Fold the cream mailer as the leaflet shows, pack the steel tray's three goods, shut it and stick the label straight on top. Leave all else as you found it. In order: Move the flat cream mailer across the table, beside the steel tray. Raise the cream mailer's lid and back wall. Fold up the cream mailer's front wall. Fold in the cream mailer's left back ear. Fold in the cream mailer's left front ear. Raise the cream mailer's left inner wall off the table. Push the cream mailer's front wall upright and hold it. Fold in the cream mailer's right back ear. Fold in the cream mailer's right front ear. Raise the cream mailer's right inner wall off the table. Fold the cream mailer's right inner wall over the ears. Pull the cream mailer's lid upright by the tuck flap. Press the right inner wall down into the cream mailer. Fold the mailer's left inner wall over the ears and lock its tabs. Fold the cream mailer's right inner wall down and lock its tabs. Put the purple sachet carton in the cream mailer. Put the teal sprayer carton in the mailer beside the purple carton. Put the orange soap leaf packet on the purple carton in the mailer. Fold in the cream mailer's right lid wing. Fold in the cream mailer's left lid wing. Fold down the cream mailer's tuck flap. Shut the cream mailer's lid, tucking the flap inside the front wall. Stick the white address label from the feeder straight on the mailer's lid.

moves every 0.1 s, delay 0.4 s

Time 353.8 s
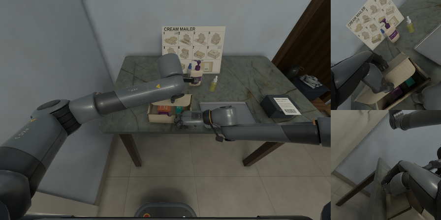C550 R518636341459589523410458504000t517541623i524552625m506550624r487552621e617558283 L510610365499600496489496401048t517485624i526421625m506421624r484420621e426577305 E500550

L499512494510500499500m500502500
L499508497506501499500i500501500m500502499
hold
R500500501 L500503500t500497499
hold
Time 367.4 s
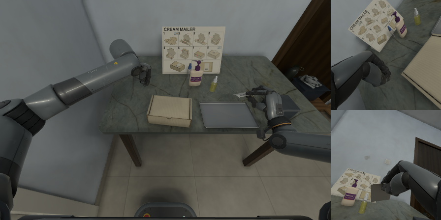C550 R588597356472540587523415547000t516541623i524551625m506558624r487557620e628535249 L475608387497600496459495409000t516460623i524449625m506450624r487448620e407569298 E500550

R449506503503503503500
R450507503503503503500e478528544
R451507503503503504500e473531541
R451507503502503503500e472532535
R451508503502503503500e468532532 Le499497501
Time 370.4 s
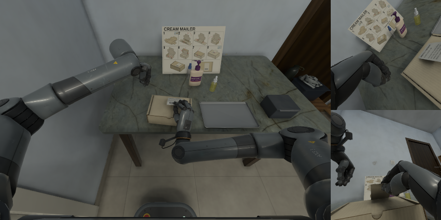C550 R514617356471520593549419533000t516541623i524551625m506558624r487557620e594586293 L475607387497600496459495409000t516460623i524449625m506450624r487448620e407568298 E500550

hold
hold
hold
L515503495498500498500
R499500501500501501500e500506496 L530507489497501497500
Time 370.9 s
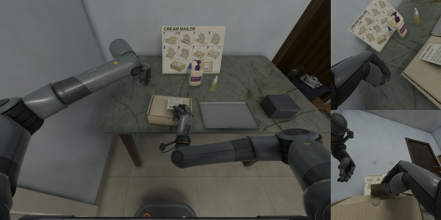C550 R514620354471520594549419533000t516541623i524551625m506558624r487557620e594588292 L475607387497600496459495409000t516460623i524449625m506450624r487448620e407568298 E500550

R499500501e500509493 L536508487497501497500
R499500500500501500500e500508493 L536508487497500496500
L536507487497500496500
R498500499500501500500 L535508487497501496500
L535508487496501496500
L533508488496501496500
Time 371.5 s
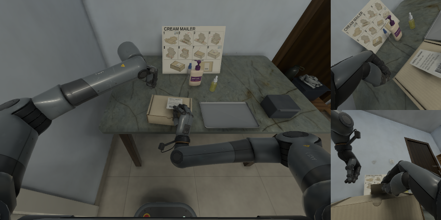C550 R514620354471520594550420532000t516541623i524551625m506558624r487557620e594591290 L488610382502600492458493410000t516460623i524449625m506450624r487448620e413571301 E500550

L529508490497500497500
L523509492498500497500
L516512495
L510515497
L507516498
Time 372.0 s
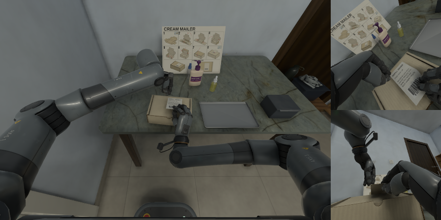C550 R513620354473520594551420532000t516541623i524551625m506558624r487557620e593591289 L506614376508599485456490411000t516460623i524449625m506450624r487448620e421574303 E500550

L504514499
L502508499
L501503499
hold
hold
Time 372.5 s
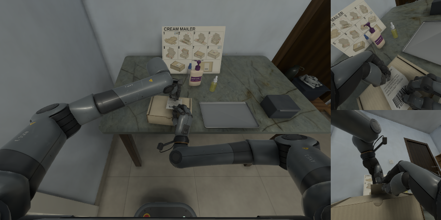C550 R513620354473520594551420532000t516541623i524551625m506558624r487557620e593591289 L514622373511598483456490411000t516460623i524449625m506450624r487448620e426579304 E500550

L500504500r500500501
L500508500
L500511499500500501500
L500514498500500503500
L500515498501500504500i500501500
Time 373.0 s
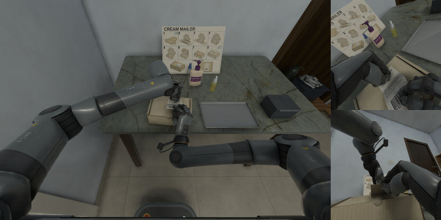C550 R513620354473520594551420532000t516541623i524551625m506558624r487557620e593591290 L515623373511598484456490411000t516460623i524449625m506451624r487449620e427579304 E500550

L499516497501501504500t500497499
L499517497500501504500
L499518497499500505500
L498519497499500505500
L498519497499501504500t501497499i500498500
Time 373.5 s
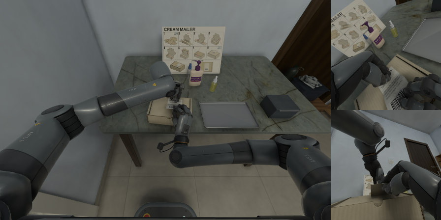C550 R513620355473520594551420531000t516541623i524551625m506558624r487557620e593592290 L515624375507599488456492411000t516461623i524451624m506452623r487451620e428579305 E500550

Li500497501
L497519496498500502500t500497499
Lt502483494i500505498m500501500
Lt504470486i499512493m500505497
Lt506464481i499517491m500508496
